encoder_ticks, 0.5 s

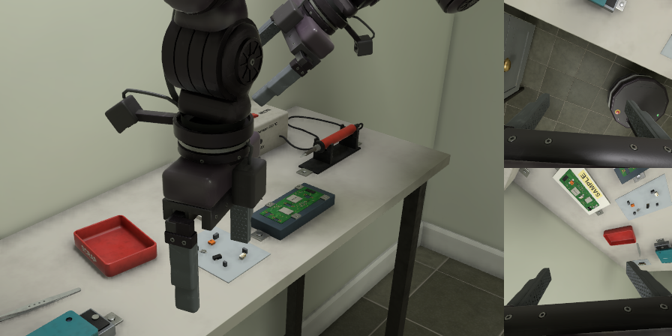R joints 38 14 -68 105 -18 -76 52, 496 113 1046, 68 24 -69, -54 80 -26, 110. L joints 98 88 -114 97 -74 -2 99, 377 498 991, 0 0 -100, 0 -100 0, 110. Torso joints 858. Base. Camera 153 960 1358, 33 -82 -46, -92 -38 1
2484,2211,1274,3245,1845,1186,2640,110,3163,3047,752,3156,1204,2028,3178,110,858,0,0,2048

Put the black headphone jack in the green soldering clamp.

2739,2345,1050,3211,1693,1501,2751,110,3164,3048,753,3157,1202,2028,3177,110,857,0,0,2048
